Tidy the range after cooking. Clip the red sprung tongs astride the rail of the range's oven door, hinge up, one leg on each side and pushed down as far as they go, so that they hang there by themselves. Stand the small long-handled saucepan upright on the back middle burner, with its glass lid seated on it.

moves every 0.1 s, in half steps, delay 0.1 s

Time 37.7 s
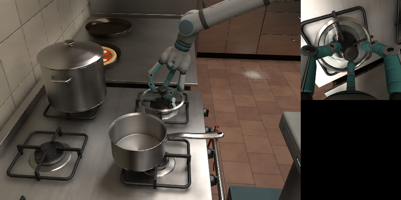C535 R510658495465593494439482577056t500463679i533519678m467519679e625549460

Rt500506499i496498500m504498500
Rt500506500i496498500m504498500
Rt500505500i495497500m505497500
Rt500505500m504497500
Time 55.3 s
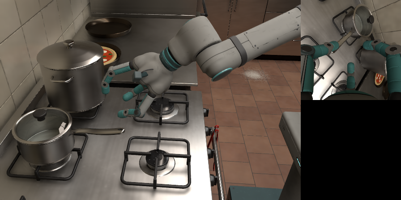C535 R476619420429570509474462589070t500456679i539522679m461522679e631561441

hold
hold
hold
hold
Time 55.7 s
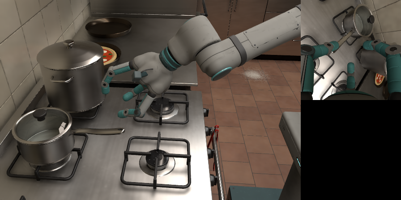C535 R476619420429570509474462589070t500456679i539522679m461522679e631561441

hold
hold
hold
hold
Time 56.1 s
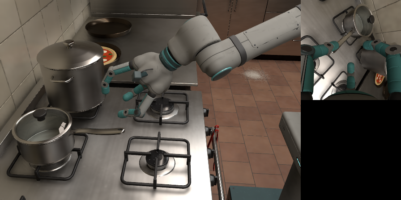C535 R476619420429570509474462589070t500456679i539522679m461522679e631561441

done
